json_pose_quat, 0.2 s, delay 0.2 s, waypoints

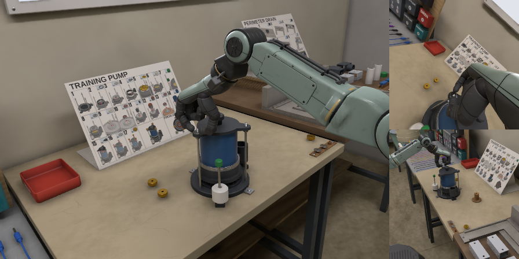R 530 115 181, 4 -1 -100, 95 31 4, 6, tips 22 37 129, 24 71 131, 8 53 80, -13 51 71. Base. Camera -97 508 516, 78 -48 -40, -54 -84 -6
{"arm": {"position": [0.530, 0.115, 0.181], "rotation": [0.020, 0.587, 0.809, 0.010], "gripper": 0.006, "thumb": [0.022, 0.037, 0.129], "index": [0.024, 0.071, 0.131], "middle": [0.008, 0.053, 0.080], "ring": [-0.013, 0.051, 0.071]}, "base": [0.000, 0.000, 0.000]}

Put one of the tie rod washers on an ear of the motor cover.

{"arm": {"rotation": [0.023, 0.587, 0.810, 0.009], "gripper": 0.007, "thumb": [0.022, 0.037, 0.128], "index": [0.024, 0.072, 0.131]}, "base": [-0.001, 0.000, 0.000]}
